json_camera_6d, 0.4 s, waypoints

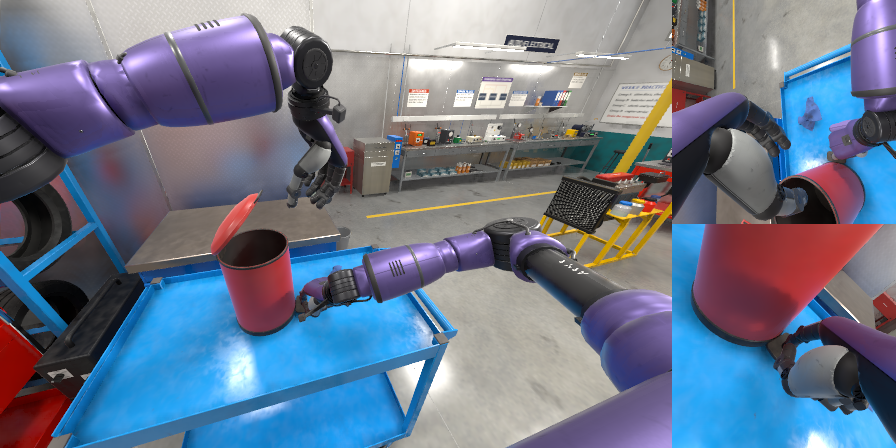R -71 379 898, 0 87 49, -46 -44 77, 0, tips 57 136 165, 50 190 213, 9 70 112, -17 65 103, -38 66 96. L -83 -70 653, -44 80 40, -59 8 -80, 80, tips 26 -29 218, 37 -135 220, 7 -135 219, -22 -136 212, -48 -140 191. Camera 1754, 0 -87 -49
{"right": {"position": [-0.071, 0.379, 0.898], "rotation": [-0.887, 0.224, -0.404, -0.462, -0.439, 0.771], "gripper": 0.000, "thumb": [0.057, 0.136, 0.165], "index": [0.050, 0.190, 0.213], "middle": [0.009, 0.070, 0.112], "ring": [-0.017, 0.065, 0.103], "little": [-0.038, 0.066, 0.096]}, "left": {"position": [-0.083, -0.070, 0.653], "rotation": [0.679, 0.588, -0.440, -0.590, 0.080, -0.804], "gripper": 0.080, "thumb": [0.026, -0.029, 0.218], "index": [0.037, -0.135, 0.220], "middle": [0.007, -0.135, 0.219], "ring": [-0.022, -0.136, 0.212], "little": [-0.048, -0.140, 0.191]}}

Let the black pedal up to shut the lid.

{"right": {"position": [-0.071, 0.372, 0.895], "rotation": [-0.888, 0.223, -0.402, -0.460, -0.438, 0.772], "gripper": 0.000, "thumb": [0.057, 0.136, 0.165], "index": [0.050, 0.191, 0.213], "middle": [0.009, 0.070, 0.112], "ring": [-0.017, 0.065, 0.103], "little": [-0.037, 0.065, 0.096]}, "left": {"position": [-0.084, -0.070, 0.654], "rotation": [0.688, 0.583, -0.432, -0.583, 0.090, -0.807], "gripper": 0.080, "thumb": [0.026, -0.029, 0.218], "index": [0.037, -0.135, 0.220], "middle": [0.007, -0.135, 0.219], "ring": [-0.022, -0.136, 0.212], "little": [-0.048, -0.140, 0.191]}}
